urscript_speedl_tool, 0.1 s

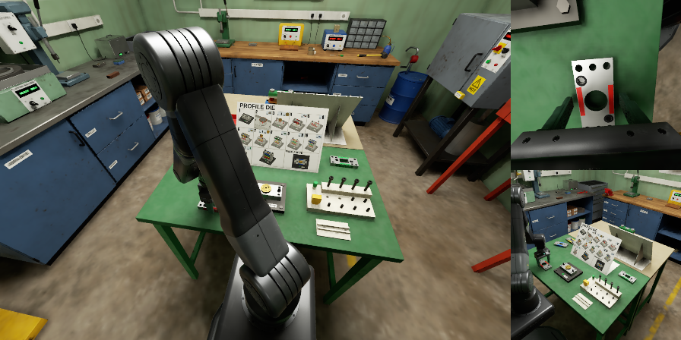R -165 652 473, 0 100 0, -19 0 -98, 76. Base. Camera 1538, 0 70 71, 100 0 0

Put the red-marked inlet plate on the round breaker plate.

speedl(in_tool([-0.002, 0.001, 0.015, 0.00, 0.00, 0.00]), a=5)
rq_move(78)
set_base([0.000, 0.000, 0.00])
